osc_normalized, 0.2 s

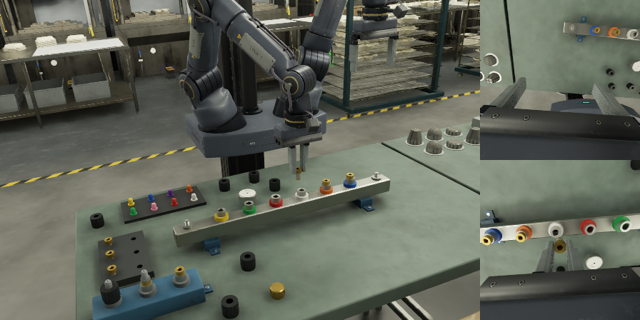R 495 -78 976, -1 -1 -100, -1 -100 1, 19. L 395 208 1185, 0 0 -100, 0 -100 0, 110. Base. Camera 1341 -522 1437, -86 29 -41, 35 93 -7

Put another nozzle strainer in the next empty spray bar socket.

[0.011, 0.042, -0.014, 0.000, 0.000, 0.000, 0.81, 0.000, 0.003, 0.000, 0.000, 0.000, 0.000, -1.00, 0.000, 0.000, 0.000]
